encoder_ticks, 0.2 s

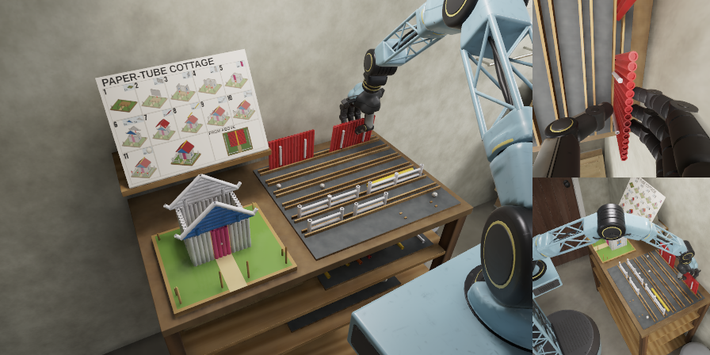R joints 35 61 16 72 -11 32 -16, 887 -363 124, 31 -2 -95, 95 -6 31, 25, tips 0 -25 175, 30 23 178, 0 23 178, -30 23 178. Torso joints 605. Base. Camera -77 489 870, 70 -35 -62, -47 -88 -3
2444,2736,2229,2871,1918,2414,1862,25,0,-25,175,30,23,178,0,23,178,-30,23,178,605,0,0,2048

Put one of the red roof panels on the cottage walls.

2428,2744,2215,2837,1914,2481,1871,25,0,-25,175,30,23,178,0,23,178,-30,22,178,605,0,0,2048
